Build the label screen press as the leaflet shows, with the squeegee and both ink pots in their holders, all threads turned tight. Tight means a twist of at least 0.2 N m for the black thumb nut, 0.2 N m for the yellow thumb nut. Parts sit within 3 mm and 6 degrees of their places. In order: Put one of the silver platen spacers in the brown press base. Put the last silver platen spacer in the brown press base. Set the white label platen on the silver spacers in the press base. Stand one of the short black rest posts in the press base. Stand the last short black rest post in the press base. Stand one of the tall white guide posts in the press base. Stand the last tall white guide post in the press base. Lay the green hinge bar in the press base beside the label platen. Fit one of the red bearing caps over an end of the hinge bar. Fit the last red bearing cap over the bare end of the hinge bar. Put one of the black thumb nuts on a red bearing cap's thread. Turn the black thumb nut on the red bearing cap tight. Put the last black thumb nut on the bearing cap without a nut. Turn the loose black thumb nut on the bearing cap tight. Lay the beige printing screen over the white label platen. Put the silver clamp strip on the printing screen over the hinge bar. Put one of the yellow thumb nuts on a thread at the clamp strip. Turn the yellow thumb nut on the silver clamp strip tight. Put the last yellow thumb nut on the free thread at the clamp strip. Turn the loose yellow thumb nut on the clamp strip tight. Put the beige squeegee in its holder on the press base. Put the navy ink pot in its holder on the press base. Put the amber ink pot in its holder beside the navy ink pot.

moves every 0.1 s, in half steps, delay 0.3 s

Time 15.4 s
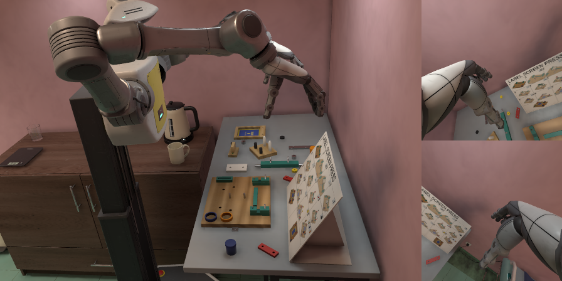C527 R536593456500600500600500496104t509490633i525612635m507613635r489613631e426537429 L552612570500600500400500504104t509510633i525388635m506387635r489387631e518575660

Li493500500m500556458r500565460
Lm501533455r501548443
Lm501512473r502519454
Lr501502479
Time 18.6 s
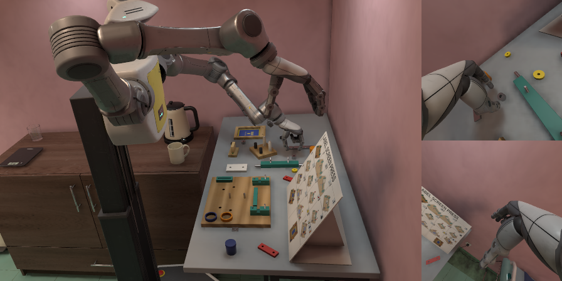C527 R537593457500600500600500496104t509490633i525612635m507613635r489613631e426537429 L574719633500600499401500517022t514476634i516423635m506453580r489457572e488631691

hold
L498500499t501497500i500503500
L499508494t500494499i500506499r500500499
L498518490501500498500t500499500i500501500
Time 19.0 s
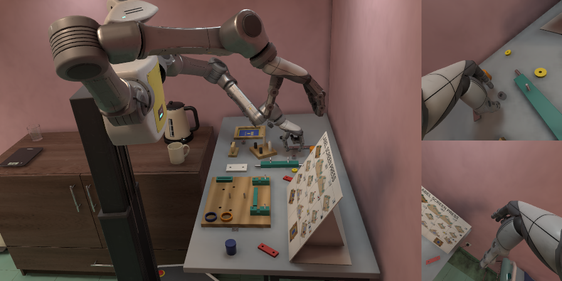C527 R536593456500600500600500496104t509490633i525612635m507613635r489613631e426537429 L574720633499600500401500517022t514476634i516423635m506453580r489457572e488631691

L498526490t500498500i500502500
L497530495t500490498i501510498m501500498r500500498
L498524496t500500501i499500500m501500500r500500501
L497514500m500500501r500500501e503506493
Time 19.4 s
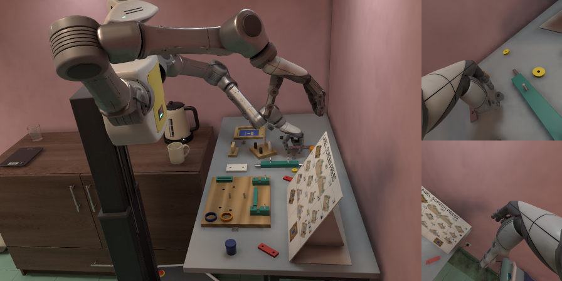C527 R536593456500600500600500496104t509490633i525612635m507613635r489613631e426537429 L574723632500600500401500517017t515473634i517426635m506453580r489457571e488633689

L497504500t499505501i499494501
hold
hold
hold
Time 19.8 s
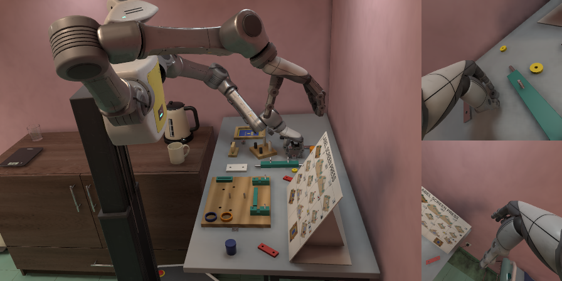C527 R537593456500600500600500496104t509490633i525612635m507613635r489613631e426537429 L574728631500600500402500517016t515472635i516427635m507453580r489457571e488637687

hold
hold
hold
L497496500
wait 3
Lt501497500i500503500
